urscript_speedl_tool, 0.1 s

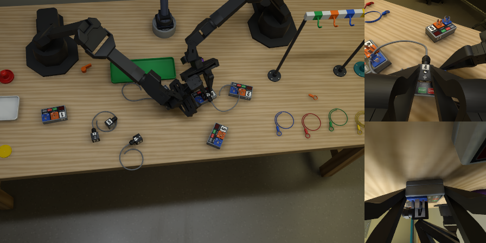R 149 1391 704, 63 70 34, -47 -1 88, 54. L 186 1346 717, 36 73 -58, -86 1 -51, 16. Camera 1412, 6 92 40, 100 -7 0

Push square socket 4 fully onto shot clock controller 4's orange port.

speedl(in_tool([0.000, 0.000, 0.000, 0.00, 0.00, 0.00]), a=5) # right
rq_move(62) # right
speedl(in_tool([-0.001, -0.012, -0.021, 0.04, -0.06, 0.02]), a=5) # left
rq_move(193) # left
